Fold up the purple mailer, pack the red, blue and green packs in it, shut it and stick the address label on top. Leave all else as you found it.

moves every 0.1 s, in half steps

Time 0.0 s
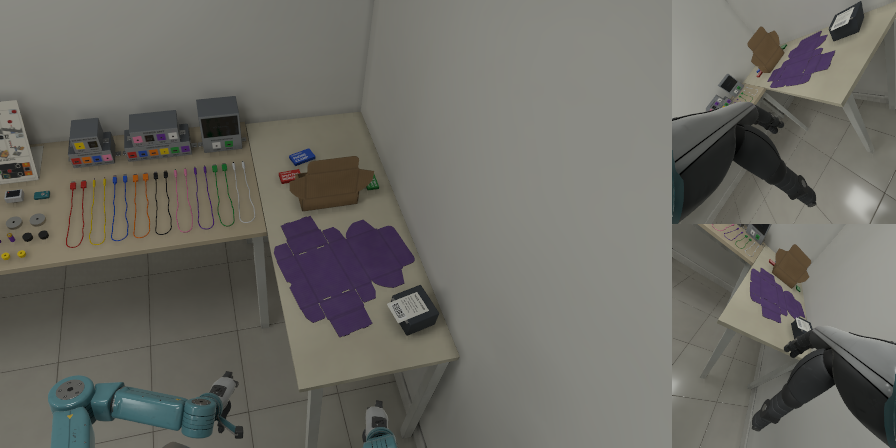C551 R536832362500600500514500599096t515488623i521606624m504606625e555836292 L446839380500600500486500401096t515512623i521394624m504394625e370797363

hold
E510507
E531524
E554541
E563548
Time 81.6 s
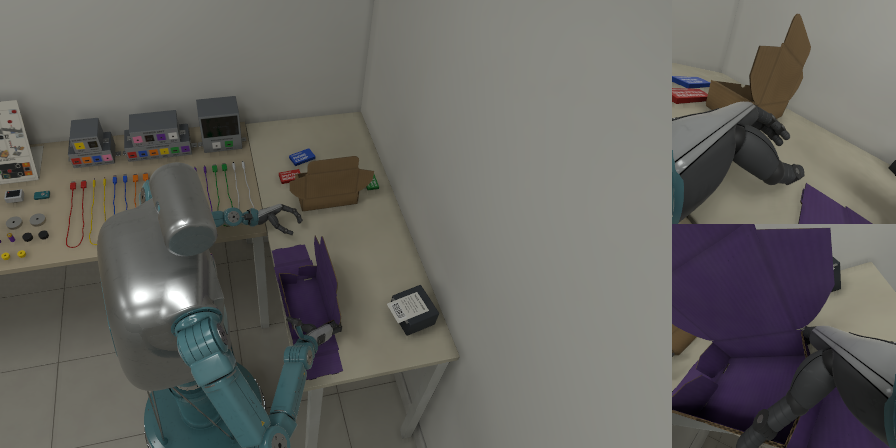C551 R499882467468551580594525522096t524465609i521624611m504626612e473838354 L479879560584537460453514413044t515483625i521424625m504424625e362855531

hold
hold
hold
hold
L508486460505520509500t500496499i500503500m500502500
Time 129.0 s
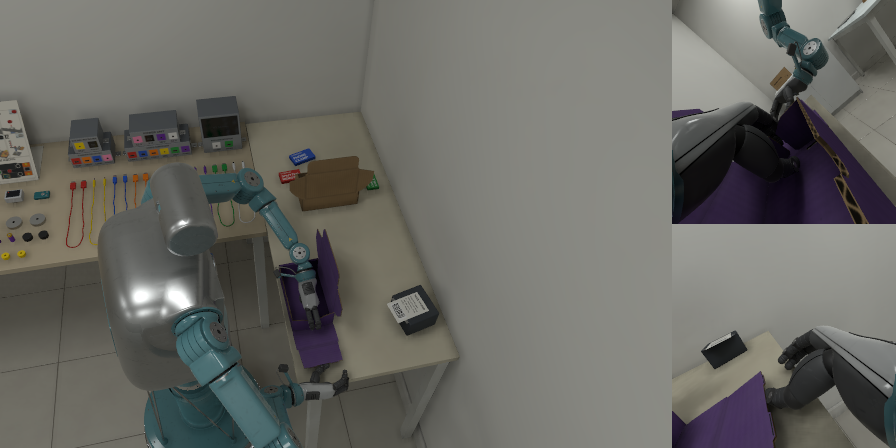C551 R517886427545537581589492455043t515518624i521576625m504576625e481824349 L499886466519591462474542587033t516474623i521427625m504425625e440822552

L498502504498500499500t499511502
Rt500499500 Lt499510501
L500500500t499511501
R500500500 Lt499512501
Lt499511500
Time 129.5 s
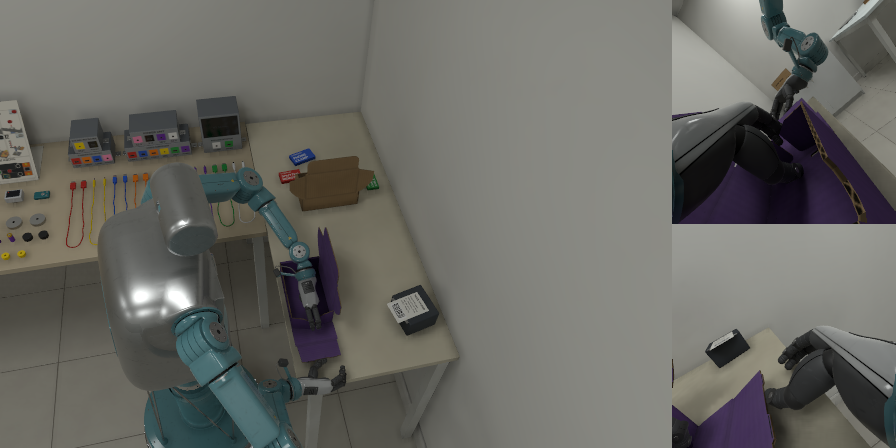C551 R515884429543537582589497455044t515517624i521576625m504576625e482823348 L499885467519590461474543587043t515481624i521423626m504423625e440822553

Rt500499501 Lt500510500
hold
hold
R484472528501502503500 L500512506
R471444555502502505500 L498518510498500499500
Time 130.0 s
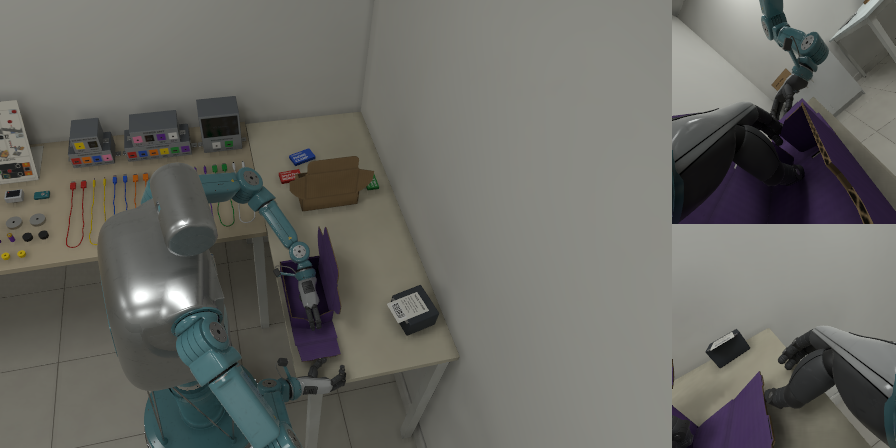C551 R514882430543537582589497454044t514517625i521576625m504576625e482824348 L499885467519590461474543587045t516483624i521423626m504423625e440822553

R472444562502500505500 L498520510
R482460553501500503500t501499499 Lt499510501
R486474548 Lt499513501
R488478545 Lt498514501
R493488527e512510522 Lt498515501
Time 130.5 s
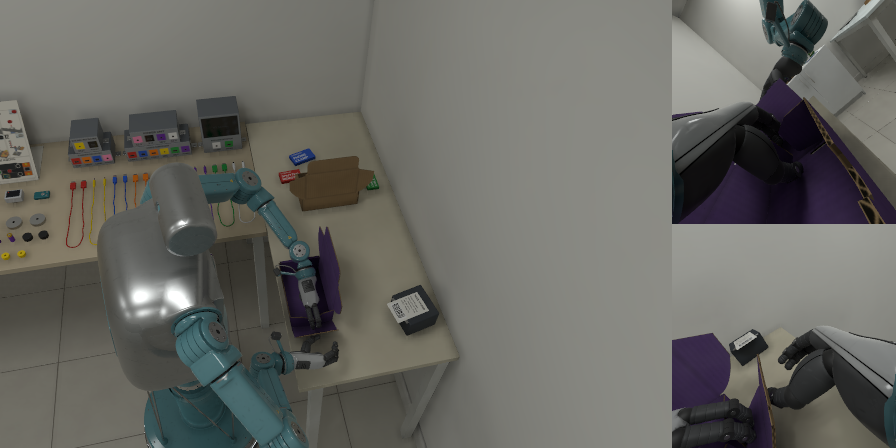C551 R509872443543538582589500454041t514520624i521576625m504576625e484827354 L499885468519590460474544586041t516480624i521423625m504423625e439823553

Rt502496501 Lt498516501
R500500504 Lt497517501i500499500
Rt503495501
Rt502494501 Lt497518501i500498500
Rt502494501
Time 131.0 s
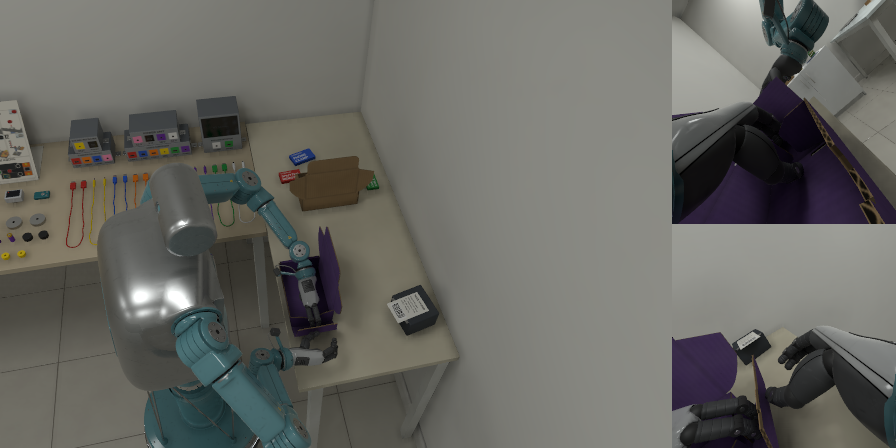C551 R508871445543538582589500454041t515520624i521576625m504576625e485828356 L499885468519590460474544586041t516480624i521424625m504423625e439823553

Rt502493501 L498520504t498501501i500505500m500506500
L498524506503502499500t499493500i500510500m500511500
R500500504t502493500 L496526509t499491500i500511500m500512500
R499498508500504500500 L498524506502504501500t499493499i500505499m500503499
R495494511500506500500t500495500 L497520503t501484496i499511497m500506498
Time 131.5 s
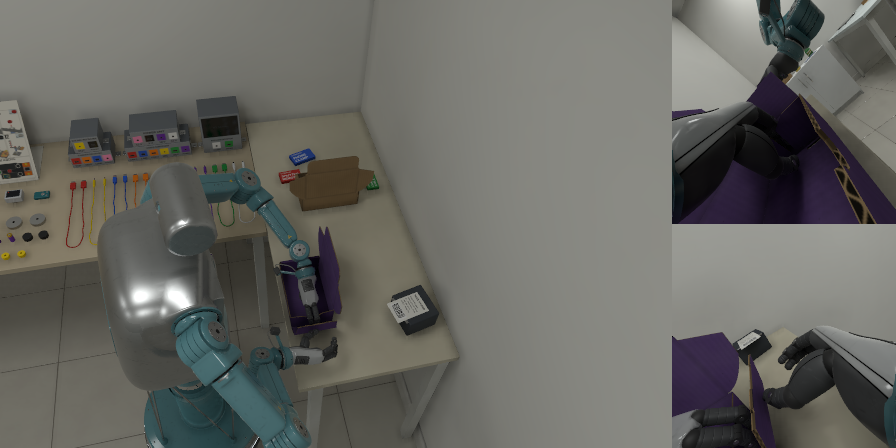C551 R508870446544538582588500453045t517516624i521576625m504576625e485828356 L498887469519590461475543587018t516467623i521435625m504434625e438824553

R493492517500508500500 L497516503t502481493i499513496m500506497
R493494517 L497514503500502500500t502485495
R493496517500504500500t499497500 L498508504t501492497i500507498m500504499
R492496518 L497506503502502501500t500499500i500504499m500502501
R492496520 Lt500502501i500502500m500500501
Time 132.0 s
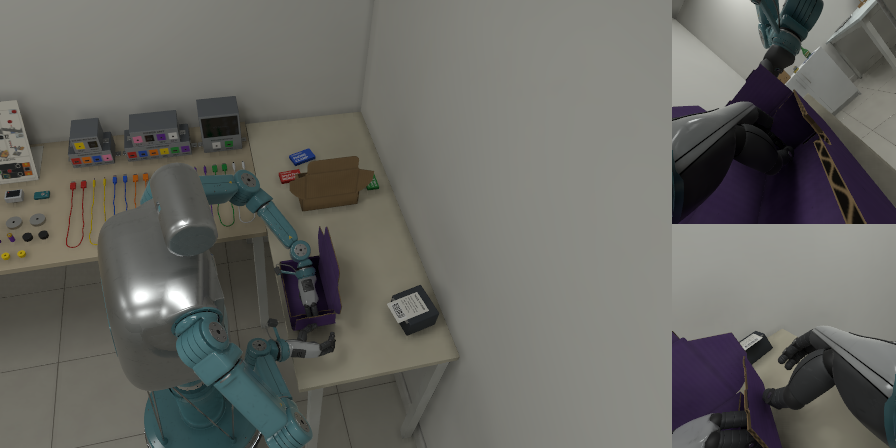C551 R507869449547538580586500449045t516517624i521576625m504576625e486832361 L498888471518590461476543587000t516455619i520443623m504441622e437825553

R496496516t498497500 Lt500505503i500500501m500499502
Lt500506503m500498502
R502504494t498496501 Lt500506503i500499501m500497502
R506512476 Lt500507503
R509518463
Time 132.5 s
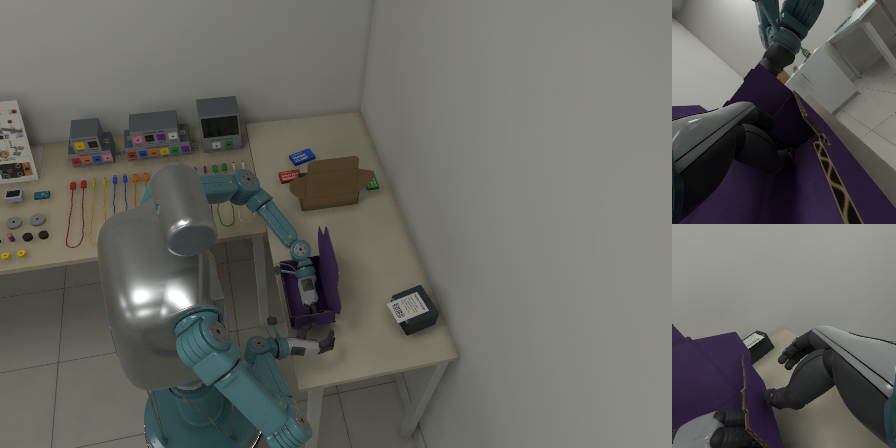C551 R506869449547538580586500449045t515516625i521576625m504576625e486832361 L498888471518590461476543587001t516457621i520441624m504441624e437825553

R511518459 L499508497t500508503i501500501
R512520460t500499500 Lt500509503i501499501m500500501
R512524462
R511528463t501501499e495484481 Lt500509503
R509530467
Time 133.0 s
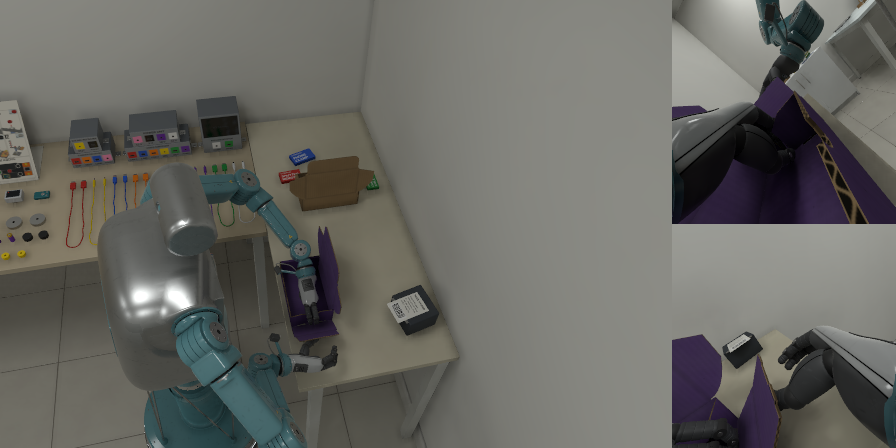C551 R509874439547538580586500449047t514515625i521576625m504576625e483828353 L498888471518590461476542587003t516457621i521440625m504439626e438824553

R510534472t501502500
R507538477t501502500 Li500499500
R504532484
Lt499509503
R501504498
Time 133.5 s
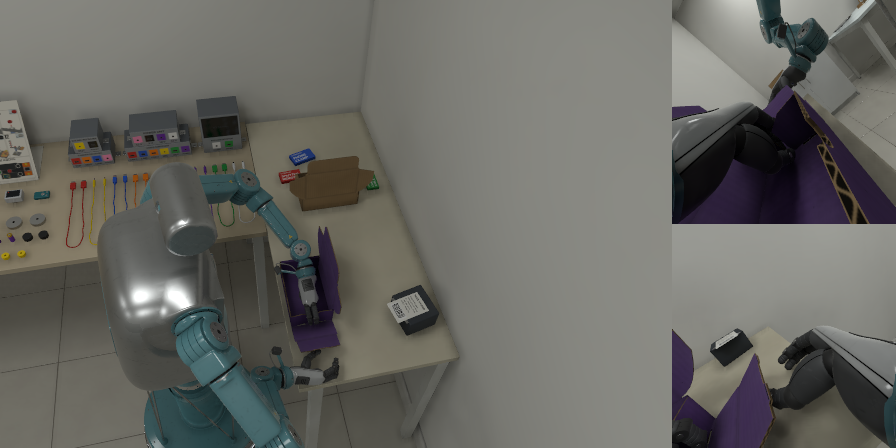C551 R510882434547537580586500449044t515517624i521576625m504576625e482828352 L498888471518590461476542587004t516458621i521439625m504439626e438824553

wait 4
R502500501
hold
hold
hold
L500504496503502499500t499510503i500499500m500499500
L501498492503504499500t499514503i500496500m500495500
L503494488502504501500t500518503i500492500m500491500
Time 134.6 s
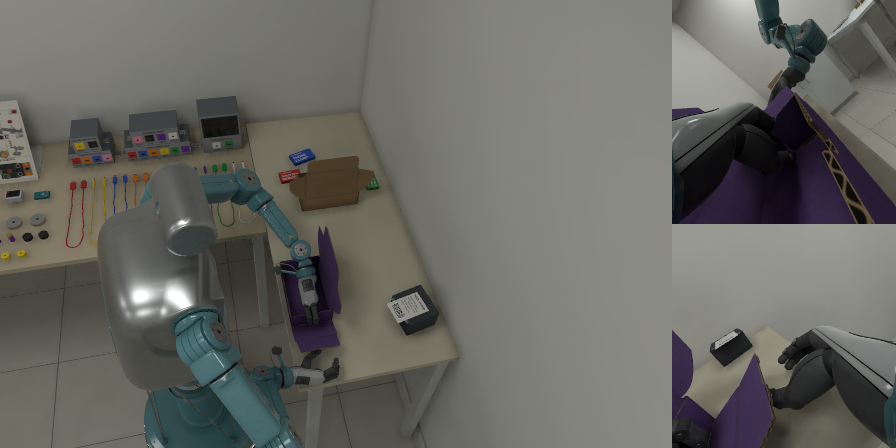C551 R511882434547538580586500449044t515517624i521576625m504576625e482828352 L498887470518591462478542588008t515461622i521438625m504437626e438824553

L502492490504504502500t500517502i500491500m500491500
L499488491t500515501
L500484494t500513501
L500476494502500501500
L502468496504500502500t500501500
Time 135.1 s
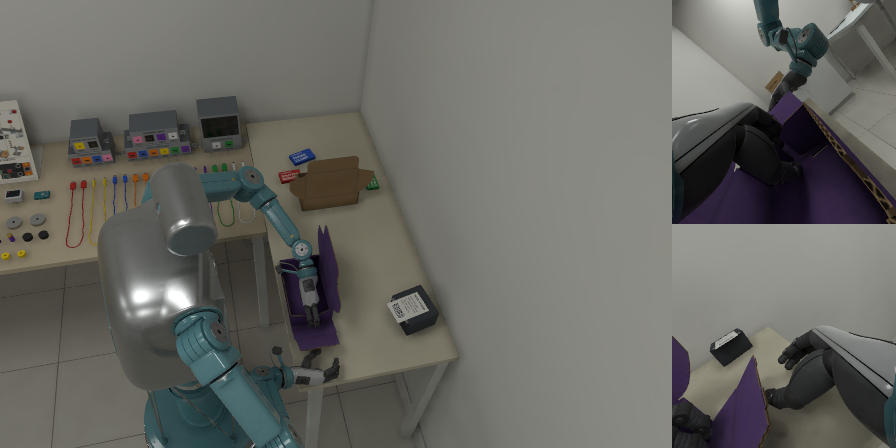C551 R511882434547538580586500449044t515517624i521576625m504576625e482828352 L498883468516592463479540589037t515481624i521429625m504429626e441819553

L501456498506500502500t500497500
L498446504508500501500
L495438517510500502500
L490440535511500505500
L485456561510502506500
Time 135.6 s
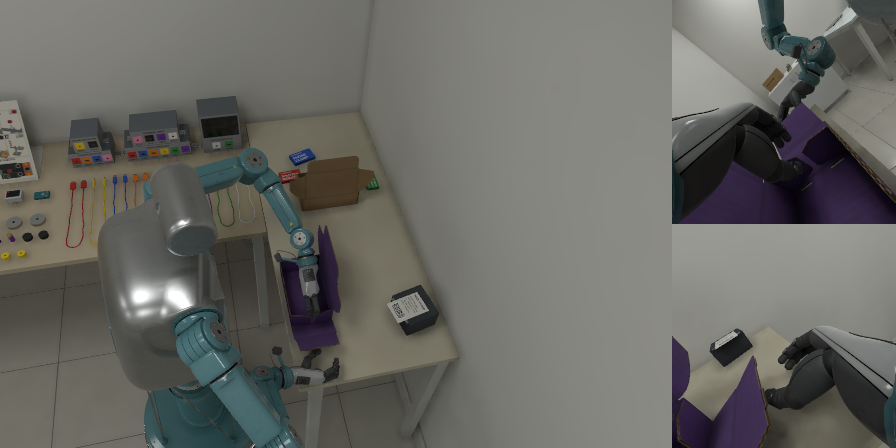C551 R511882434547538580586500449044t515517624i521576625m504576625e482828352 L497870471515594470478532592034t515478624i521429625m504429626e445801557

L481472583510502506500
L475484596510502506500
L474488600508502508500
L476496600506502507500
L476502600504500506500
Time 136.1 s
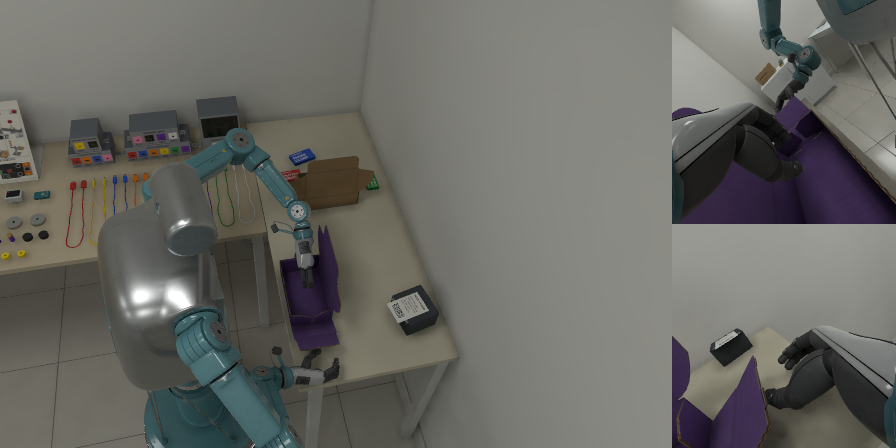C551 R511882434547538580586500449044t515517624i521576625m504576625e482828352 L491865496509597477478524594034t515478624i521429625m504429626e433794569

L476506598504500506500
L478510595
L482520581503502503500
L487530562501502503500
L495544533
